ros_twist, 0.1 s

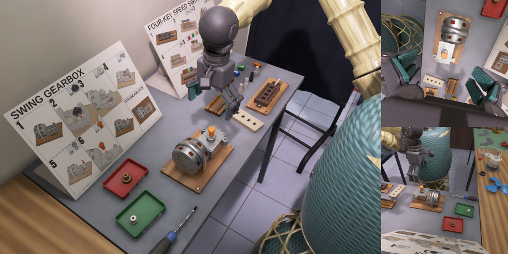R 500 106 216, 0 0 -100, 100 -6 0, 112. Camera 190 639 761, 41 -56 -72, -81 -59 0

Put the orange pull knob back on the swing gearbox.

finished: true
